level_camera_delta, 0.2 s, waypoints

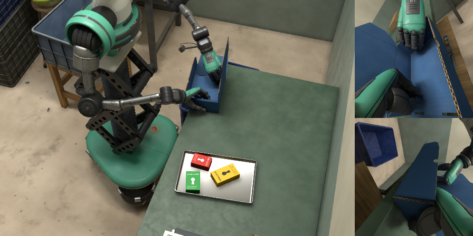R 77 1538 1343, 70 67 -23, 30 1 95, 15, tips 11 30 124, 21 59 124, 4 60 125, -12 59 121, -28 60 109. L 132 1530 1512, 29 96 4, -20 2 98, 0, tips 16 -38 124, 22 -51 126, 2 -48 124, -12 -46 120, -27 -48 109. Base. Camera 2409, -2 77 64, 100 3 0

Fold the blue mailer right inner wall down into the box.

R503516500498500495510t503496500i500507500m500506500r500509500l500510500 L501500497500501500500t503463479i496525488m503507496r500501499l500500500 B500500500
